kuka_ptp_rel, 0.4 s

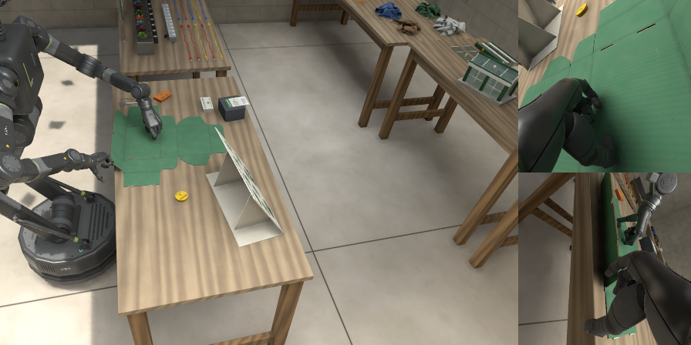R joints 34 75 -86 124 -5 -16 31, 304 -218 36, 39 0 -92, 37 92 16, 51, tips 15 1 125, 15 92 125, 6 43 74, -10 40 66, -21 39 60. L joints 40 22 -55 74 64 -54 -35, 487 50 -1, 1 0 -100, -40 92 0, 28, tips 15 -17 107, 16 -76 107, 6 -44 74, -10 -40 66, -21 -39 60. Torso joints 377. Base. Camera 597 -1570 1324, 20 69 -70, 98 -19 9

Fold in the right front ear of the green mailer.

R: PTP_REL {A1 33.87, A2 -5.15, A3 -25.67, A4 -5.75, A5 47.94, A6 2.87, A7 -35.64}
R: GRIP(51.8)
L: PTP_REL {A1 0.01, A2 0.06, A3 0.00, A4 0.17, A5 -0.05, A6 -0.06, A7 0.13}
L: GRIP(29.9)
L: SET_index({index_x -0.4, index_y -1.2, index_z 1.5})
